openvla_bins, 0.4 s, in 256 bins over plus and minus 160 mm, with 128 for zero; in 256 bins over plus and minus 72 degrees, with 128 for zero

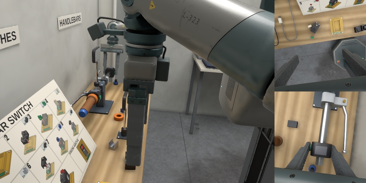R -160 -116 1378, -8 99 14, -99 -9 7, 58. L 2 87 453, -6 92 39, 11 -38 92, 128. Base. Camera 553, 6 -92 -39

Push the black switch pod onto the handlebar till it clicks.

123 150 76 128 128 128 96 128 128 128 128 128 128 255 128 128 128
